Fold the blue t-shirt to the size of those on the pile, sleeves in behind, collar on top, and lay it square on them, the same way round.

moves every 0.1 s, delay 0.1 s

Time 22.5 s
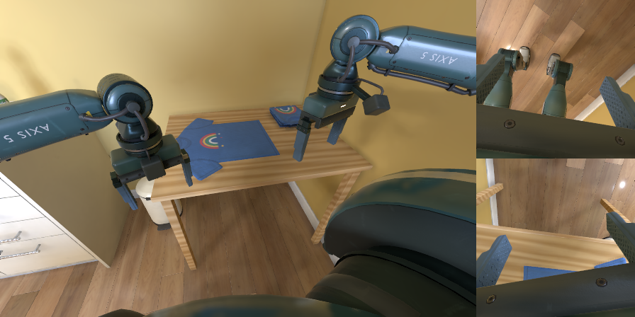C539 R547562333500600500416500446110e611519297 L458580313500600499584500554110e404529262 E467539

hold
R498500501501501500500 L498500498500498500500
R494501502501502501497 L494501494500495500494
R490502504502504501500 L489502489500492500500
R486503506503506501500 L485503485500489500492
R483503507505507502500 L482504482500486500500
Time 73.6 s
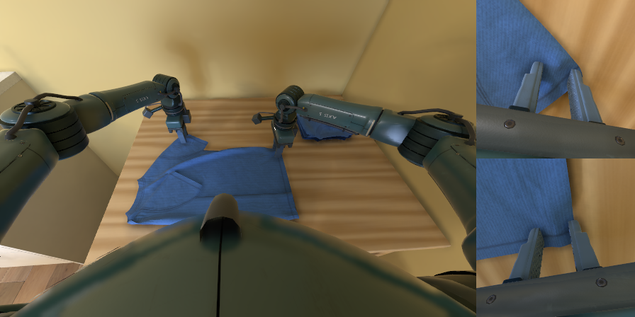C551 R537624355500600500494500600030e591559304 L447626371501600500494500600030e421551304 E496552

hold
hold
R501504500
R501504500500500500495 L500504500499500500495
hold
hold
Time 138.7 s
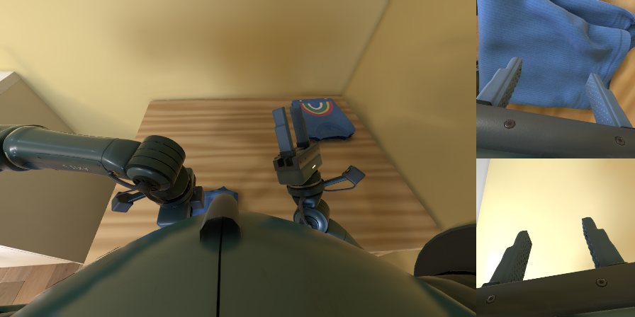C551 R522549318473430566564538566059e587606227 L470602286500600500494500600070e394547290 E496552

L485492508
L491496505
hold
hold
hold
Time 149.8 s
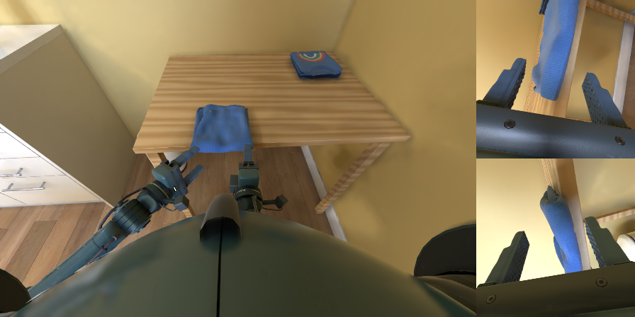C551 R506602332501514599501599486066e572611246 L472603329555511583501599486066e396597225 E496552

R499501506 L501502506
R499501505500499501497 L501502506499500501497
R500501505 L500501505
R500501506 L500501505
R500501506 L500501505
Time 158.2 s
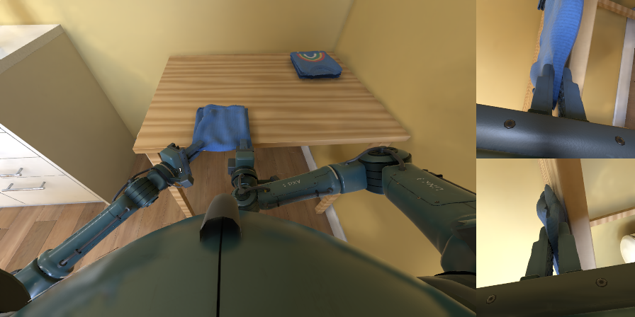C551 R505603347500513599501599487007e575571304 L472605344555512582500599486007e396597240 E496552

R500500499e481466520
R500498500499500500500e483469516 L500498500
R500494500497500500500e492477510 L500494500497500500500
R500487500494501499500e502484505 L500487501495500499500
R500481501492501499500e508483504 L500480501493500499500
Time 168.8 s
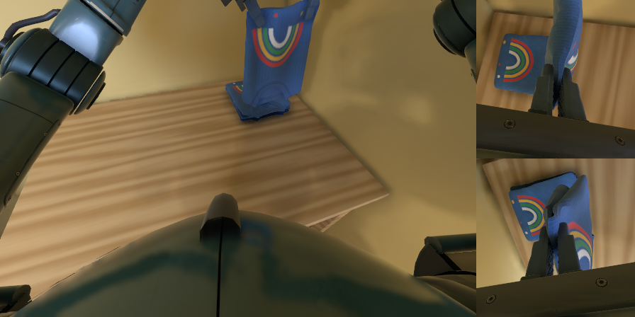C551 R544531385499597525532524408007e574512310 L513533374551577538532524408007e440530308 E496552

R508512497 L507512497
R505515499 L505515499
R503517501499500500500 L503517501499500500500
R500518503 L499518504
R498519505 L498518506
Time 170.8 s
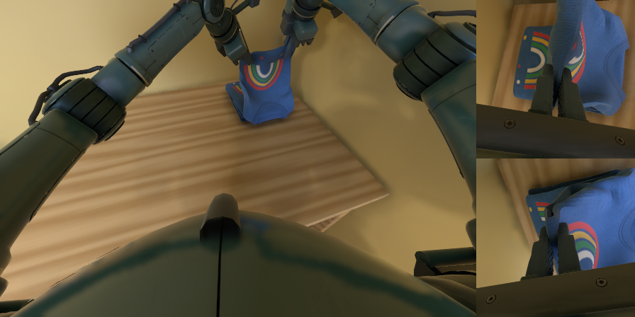C551 R539561404492590544529544415007e573530314 L509563393546572553529544415007e440546307 E496552

R498506506502500501500 L497506507
R499503503 L499503504501500501500
R500501501501501500500 L500501501
hold
hold
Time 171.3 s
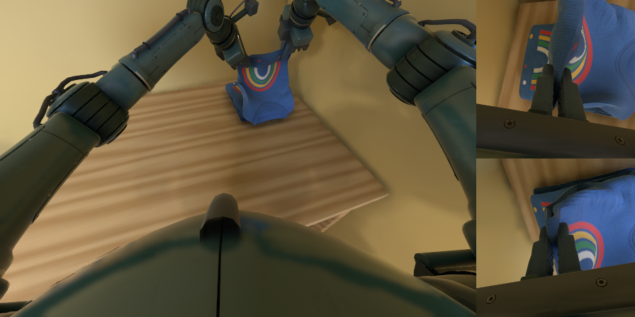C551 R539563407492588546528547416007e572531314 L508565395545571555528547416007e440546307 E496552

hold
hold
hold
R500500499 L500500499
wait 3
R499502503501500501500 L499502502501500500500
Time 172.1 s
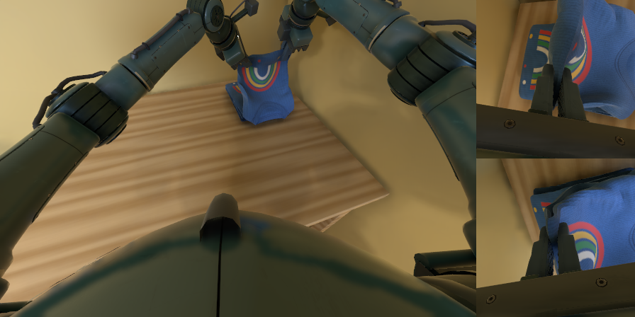C551 R539563406492588546528547416007e573531314 L508565395545571555528547416007e440546307 E496552

R498504505503500501500 L498504505502500500500
R497507508504500501500 L497507508504500501500
R497509510505500502500 L497509510505500502500
R495511512506500502500e499505500 L497511512506500502500
R495512513506500503500 L496512514507500502500
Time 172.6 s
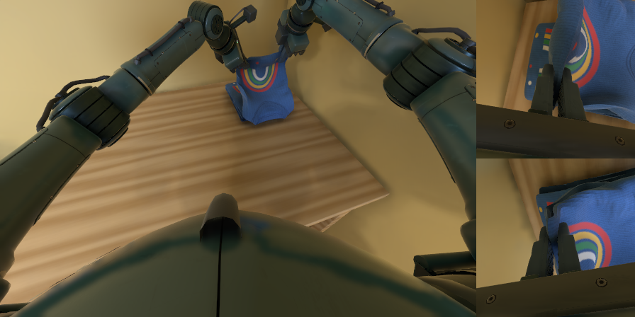C551 R537567411490584553527553420007e573534314 L506569399543568560528553420007e441548307 E496552

R495511513507500503500 L495512514507500502500
R495512513507500503500 L495512513507500502500
R496512513507500502500 L496513512507500502500
R496513513507500502500 L496513512507500502500
R495512512508500503500 L496512512507500503500
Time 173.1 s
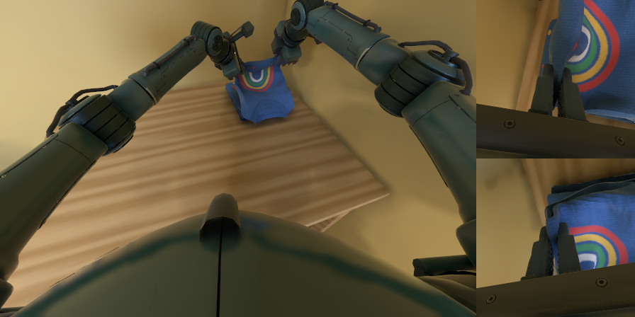C551 R535573418486577562525563427007e571538314 L504575406541561567525563427007e442551306 E496552

R495512512508500503500 L496512512508500503500
R496512512508500503500 L497512512508500503500
R496512511508500503500 L496512512508499502500
R497511510507500503500 L497510510508499502500
R497510509507500502500 L497510509507500502500
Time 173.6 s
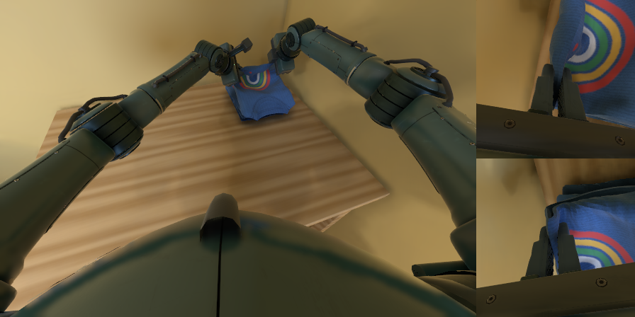C551 R533580423482567572522574436007e570544314 L502582412538554576522574436007e444555306 E496552

R497508507506500502500 L497508507505500502500
R498506505504500502500 L498506505504500501500
L499502502502500501500
hold
hold
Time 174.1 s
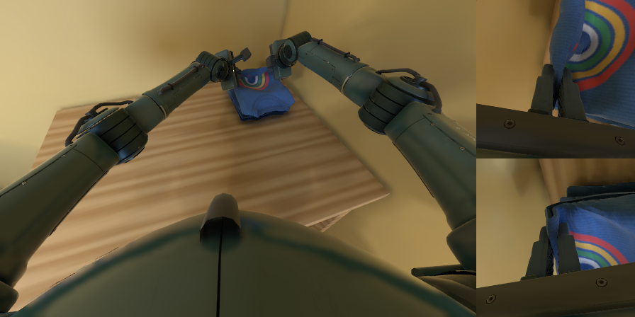C551 R532582426481563575520578440007e569547314 L501584414537550578521578440007e445556305 E496552

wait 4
L500500501
hold
hold
R499503503502500500500 L499503502502500500500
R498506506504501501500 L498506505504500501500
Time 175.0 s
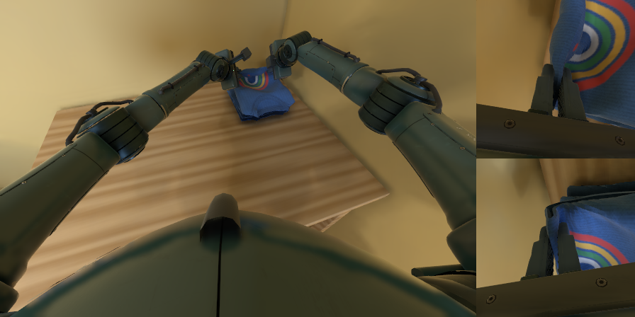C551 R532582426481563576520578441007e569547314 L501584414537550578521578441007e446556305 E496552

R498508507504501501500 L497508507504500502500
R499507506504500501500 L498507507504500502500
R498507506504500501500 L498506506504500501500
R498507506504500502500 L498507506504500501500
R498504504503500501500 L498505504
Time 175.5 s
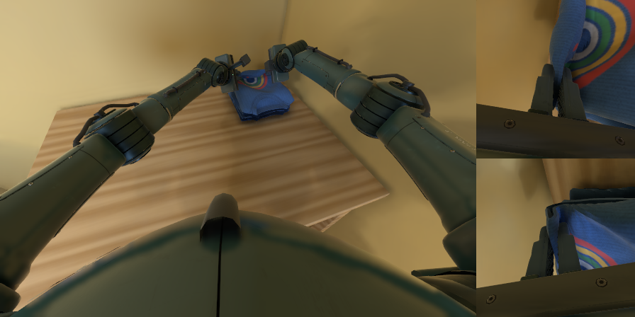C551 R531586429480557580519582446007e565550314 L500588418536545582519582446007e450556305 E496552

hold
hold
hold
hold
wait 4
R500500501500500500513 L500500501500500500513
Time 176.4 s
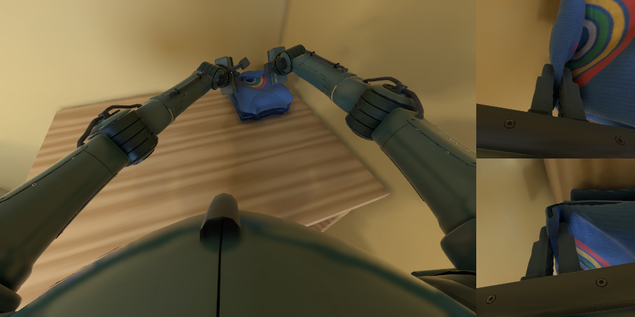C551 R531586430480556581519583447007e565550314 L500589418536544582518583447007e450556305 E496552

hold
hold
hold
R499499500501500501514 L499499500501500500514
R499497502502500501500 L498496502502500501500
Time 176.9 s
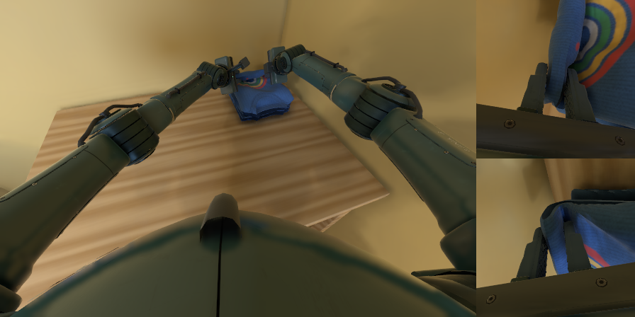C551 R531586430480555581518583448029e564550314 L500588418536544582518583448029e450556305 E496552

R499494504504500502519 L497493504504499502519
R498492506505500502500 L498491506506499503500
R498492506506500503517 L498492506507500502517
R497492506507500503500 L498492506507500502500
R499494505506501502500 L498493504506500502500
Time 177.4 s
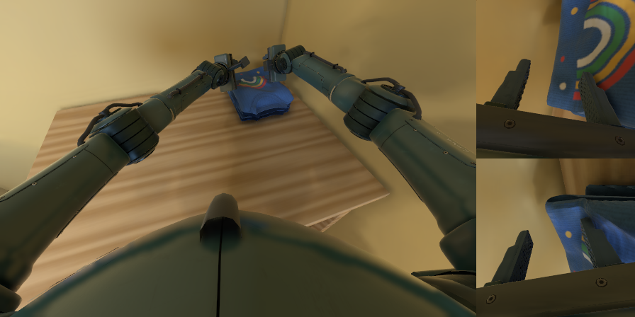C551 R530582433478546586515589456060e564551314 L499584421534537587515589456060e451556305 E496552

R499496503505501501500 L500495503504500502500
R499498501 L500498502502500501500
hold
L500500500501500500500
hold
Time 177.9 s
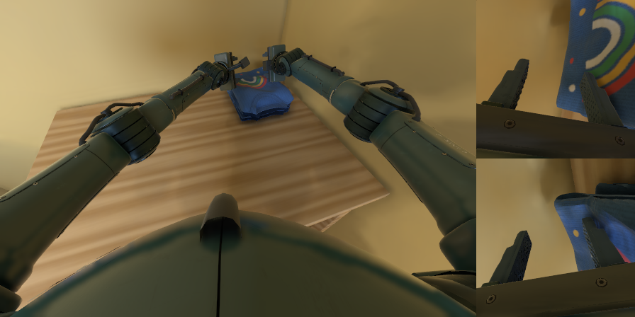C551 R529581433478542588514590460060e564551314 L499583422533534588514591460060e452556305 E496552

hold
hold
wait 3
R500495500499499500500 L500496499499500500500
R500490499498499500500 L499491498498500499500
R501484497497500499500 L499484496496500499500
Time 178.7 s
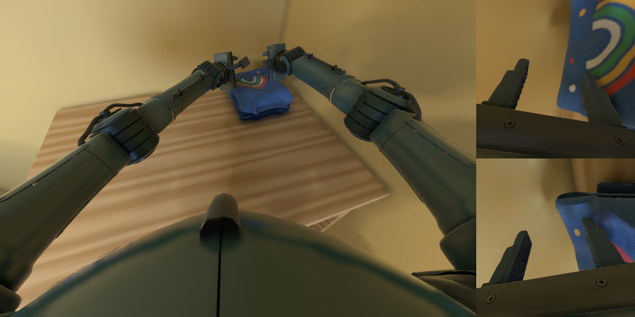C551 R529579433477544587514590459060e565550314 L498582422533535588514590459060e450556305 E496552

R501481494495500498504 L500481495494500498504
R502477492493499497500 L503477492492501497500e487486503
R503475489490499496507 L503476489490501496506
R504475486488500496500 L505475486488500496500
R506476485488500496504 L506476484488500496503
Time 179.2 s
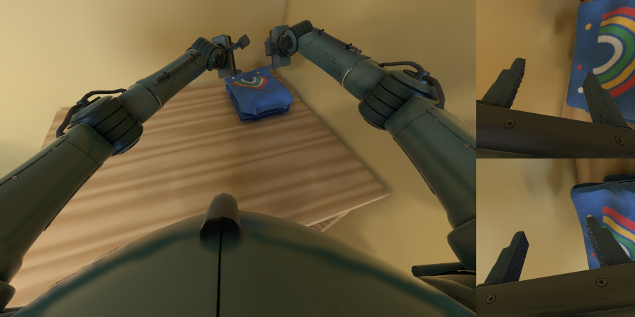C551 R531568428480557580518582446067e569542314 L499571417536546581519582446067e444550307 E496552

R507479484488500495500 L507478483488500496500
R506481484488500495500 L505482484488500496503
R505482484487500496500 L506482484487501496500
R505484484487500496505 L506484484487501496503
R505486484487500495500 L506486483487500496500
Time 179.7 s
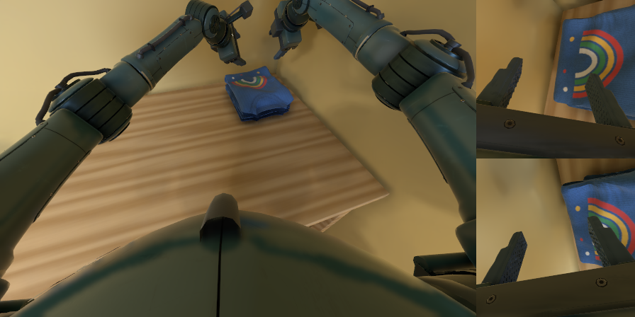C551 R534558420485574565524567429076e567532315 L503560408540560569524566429076e443543308 E496552

R506488484487500495503 L505488484488500496500
R505489484488499496500 L506489484488500496500
R505492486490500497500 L505492486489500496504
R505494489492500497500 L504494489492500497500
R503497493494500497500 L502497493494500498500
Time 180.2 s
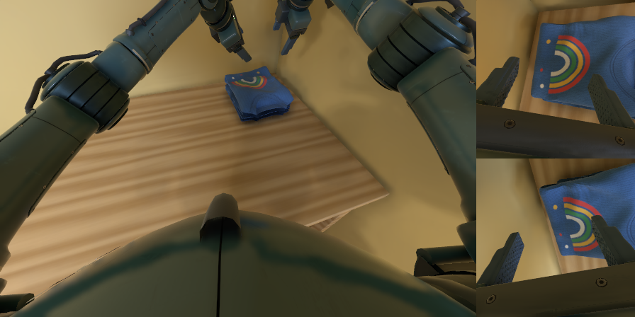C551 R536553412490586549528550418079e560524315 L505555401544569557528549418080e444538308 E496552

R501498496 L502498496
hold
hold
hold
B500500501
B500500511
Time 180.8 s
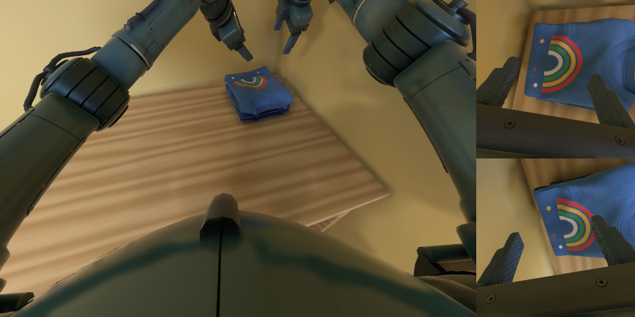C551 R537553411491588547529547417079e559523315 L506555400545571555529547416080e445538308 E496552

B500500528
B500500546
L498500500 B500500558
B500500561
B500500556
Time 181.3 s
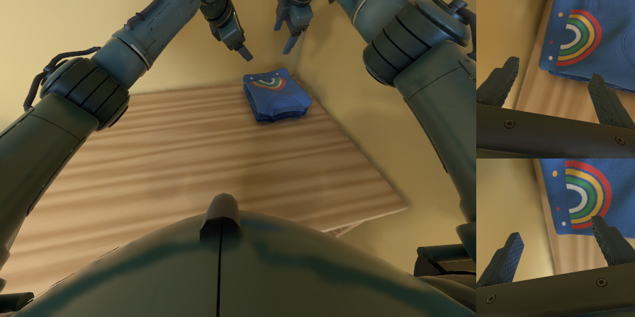C551 R537553411491588547529547417079e556523316 L505555400545571555529547416080e442538307 E496552

B500500542
B500500524
hold
hold
hold
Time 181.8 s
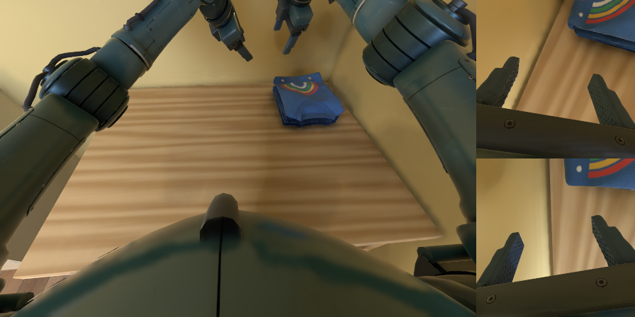C551 R537553411491588547529547417079e559523315 L505555400545571555528547416080e445538308 E496552

hold
R500500500
R503501501501498498500
R506503503502496496504
R510506505503493494500
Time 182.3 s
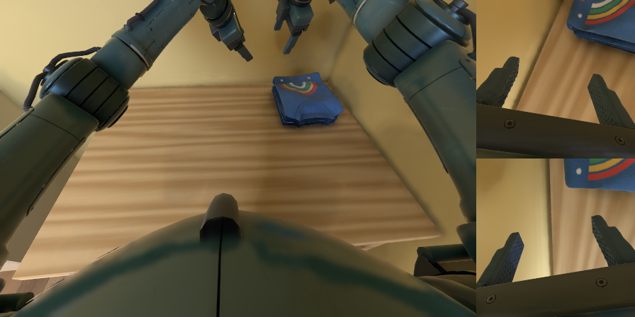C551 R538553412492588548531548418080e560524315 L505555400545571555528547416080e444538308 E496552

R512507506504491493504
R515508507505490491500
R516508508506488490503
R515509508506488490500
R515510507505488490504
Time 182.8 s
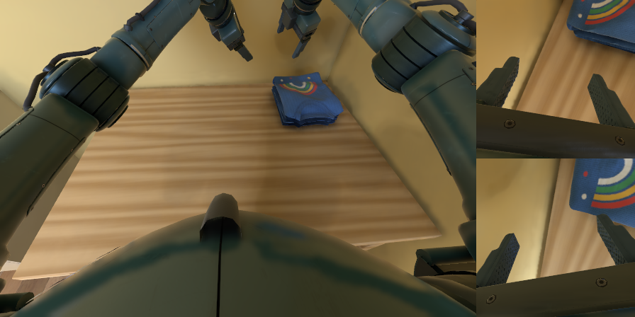C551 R545557415496584554552547429090e566527315 L505555400545571555528547416080e444538308 E496552

R514510507505488489500
R513509507506488489504
R512510507506488490500
R512510506506488490500
R511510506505488490500
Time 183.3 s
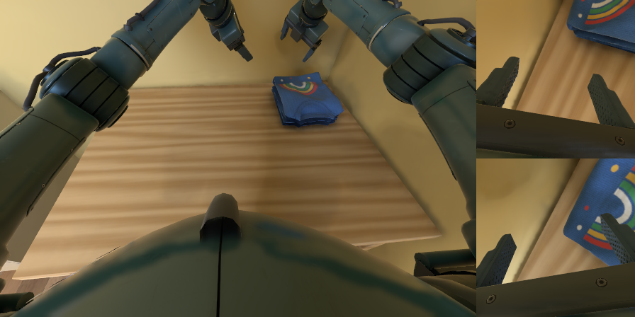C551 R551562419499579561574541447098e573532314 L505555400545571555528547416080e444538308 E496552

R510510505505488490504
R509510505505487490500
R509511505505487490500
R508511505505487490500
R508511505505488490504
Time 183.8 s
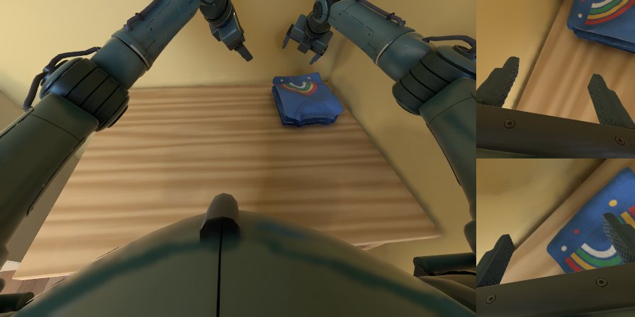C551 R556567421499574568591529469102e579536312 L505555400545571555528547416080e444538308 E496552

R508512505505488490500
R508511505505487490500
R507512504505487489500
R506512503505488490503
R505512503505489491500
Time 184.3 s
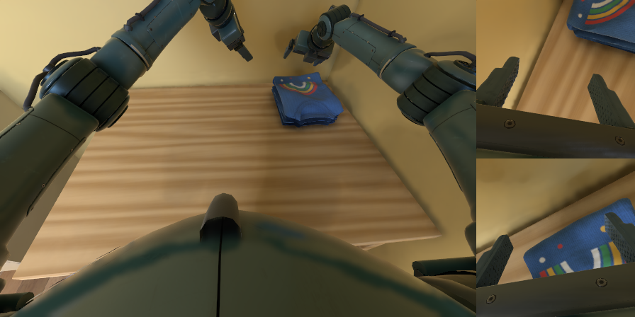C551 R560573424497568573599512493109e583541311 L505555400545571555528547416080e444538308 E496552

R505510503504490492500
R503508502503491493500
R502505501502494495500
R501504500
R500501500
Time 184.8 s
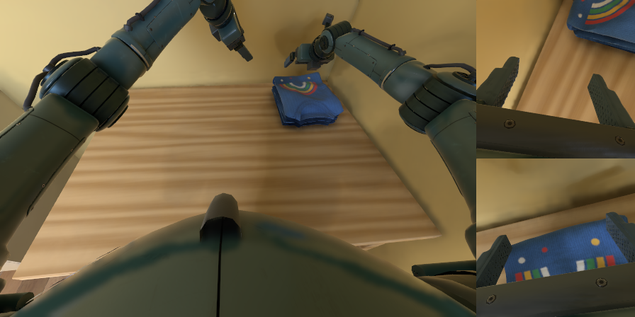C551 R562578425493564576600500509109e585543310 L505555400545571555528547416080e444538308 E496552

R500500500500500500500
hold
hold
R500501502
R500503504
R499505505501500500500
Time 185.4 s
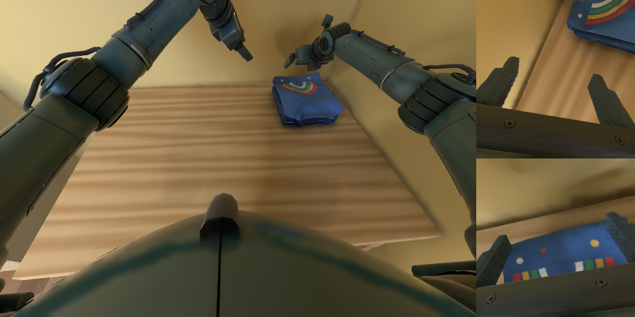C551 R562578426493564576600500509109e583544310 L505555400545571555528547416080e444538308 E496552

R499505504
R500505504
R500504504
R500505504501500500500
R499505503
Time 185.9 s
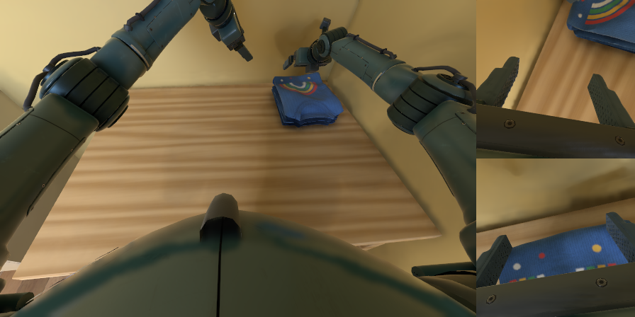C551 R562581428493563577600500509109e580545311 L505555400545571555529547416080e444538308 E496552

R500505503
R500505503
R500505503501500500500
R500506503
R500506502
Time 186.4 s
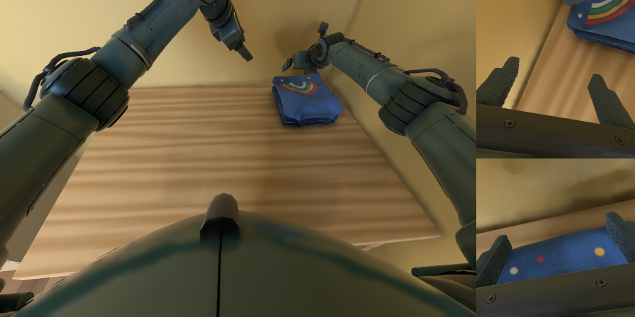C551 R562584429493562578600500509109e577546312 L505555400545571555528547416080e444538308 E496552

R500505502
R500505502501500501500
R499506501
R500507500
R500506500
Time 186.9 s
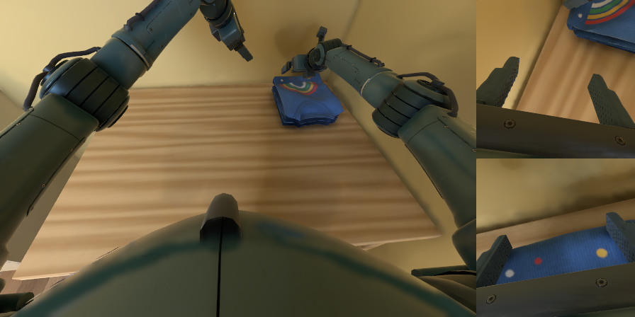C551 R562587430493561579600500509109e575548312 L505555400545571555528547416080e444538308 E496552

R500506501
R500506501
R500506500
R500505500
R500506500
